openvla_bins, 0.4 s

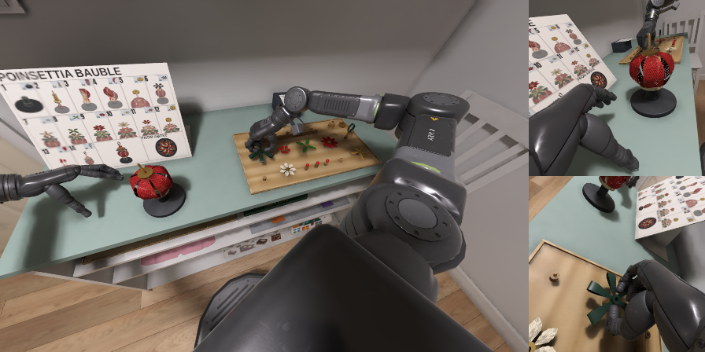R -15 -90 649, -6 60 80, -99 3 -10, 12, tips 18 26 108, 18 64 110, 6 44 68, -10 41 61, -21 40 55. L -444 50 485, 48 53 70, -48 82 -30, 96, tips 15 12 123, 21 -106 124, 4 -106 125, -13 -107 122, -28 -104 102. Base. Head -43 49. Camera 1309, 7 -60 -80

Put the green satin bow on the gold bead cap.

127 127 125 128 127 127 0 128 128 128 128 128 128 128 128 128 128 128 128 128 128 128 128 128 128 128 128 128 255 128 128 128 128 128 128 128 128 128 128 128 128 128 128 128 128 128 128 128 128
